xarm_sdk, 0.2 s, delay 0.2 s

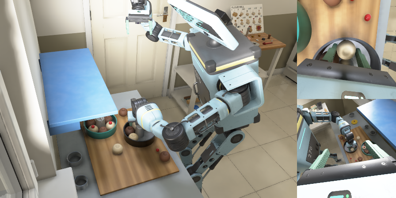R 420 -195 520, 3 82 -57, 100 -3 1, 110. L 443 7 41, 0 -31 -95, -100 1 -1, 56. Base. Camera 611 1079 1052, -16 -78 -60, -99 16 6
right.set_servo_cartesian([419.7, -194.7, 520.2, 178.8, -55.3, 89.3])
right.set_gripper_position(850)
left.set_servo_cartesian([443.5, 6.7, 41.3, -179.6, -18.2, -90.4])
left.set_gripper_position(431)
base.move(0.0, 0.0, 0.0)

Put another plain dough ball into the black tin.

right.set_servo_cartesian([419.7, -194.7, 520.4, 178.8, -55.3, 89.3])
left.set_servo_cartesian([444.0, 6.2, 78.9, -179.6, -18.2, -90.4])
base.move(-0.2, -0.1, 0.0)
